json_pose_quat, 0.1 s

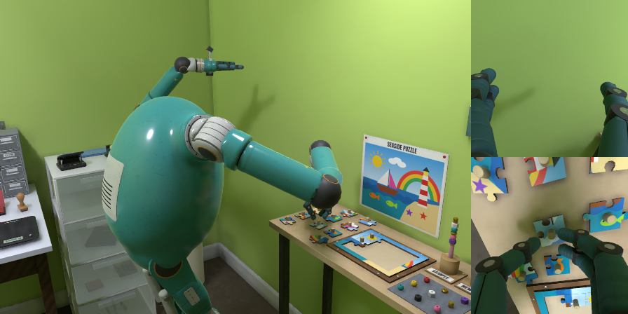R 438 -225 47, 0 -1 -100, 99 -11 0, 21, tips 0 -20 146, 12 18 146, -12 18 147. L 451 348 534, 96 -27 -7, -27 -96 2, 126, tips 0 75 145, 12 -74 147, -12 -74 147. Base. Camera -451 -1201 650, 48 83 -28, 86 -50 -3
{"right": {"position": [0.438, -0.225, 0.047], "rotation": [0.001, 0.744, 0.669, -0.004], "gripper": 0.021, "thumb": [0.000, -0.020, 0.146], "index": [0.012, 0.018, 0.146], "middle": [-0.012, 0.018, 0.147]}, "left": {"position": [0.451, 0.348, 0.534], "rotation": [0.100, 0.725, -0.090, 0.675], "gripper": 0.126, "thumb": [0.000, 0.075, 0.145], "index": [0.012, -0.074, 0.147], "middle": [-0.012, -0.074, 0.147]}, "base": [0.000, 0.000, 0.000]}

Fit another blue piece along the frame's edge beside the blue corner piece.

{"right": {"position": [0.437, -0.225, 0.036], "rotation": [0.000, 0.743, 0.669, -0.004], "thumb": [0.000, -0.019, 0.146], "middle": [-0.012, 0.019, 0.147]}, "left": {"position": [0.451, 0.349, 0.534]}}
